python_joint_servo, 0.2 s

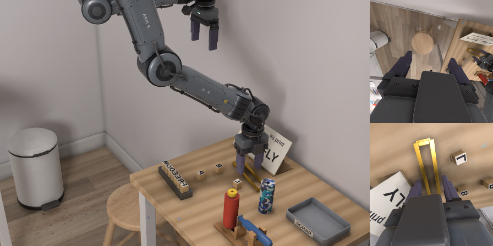R joints 10 3 10 51 -3 -61 92, 424 -322 832, 0 0 -100, -99 17 0, 54. L joints 18 -7 -24 87 4 -106 22, 493 40 1121, 0 0 -100, 0 -100 0, 94. Torso joints 727. Base. Camera -494 -1311 1789, 48 71 -51, 83 -55 1
right.servo_j([0.170, 0.052, 0.167, 0.892, -0.049, -1.073, 1.610])
right.gripper.move(0.054)
left.servo_j([0.315, -0.128, -0.427, 1.510, 0.065, -1.849, 0.382])
left.gripper.move(0.094)
torso.move(0.727)
base.move(0.000, 0.000, 0.000)

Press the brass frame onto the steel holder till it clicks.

right.servo_j([0.186, 0.054, 0.164, 0.851, -0.045, -1.047, 1.608])
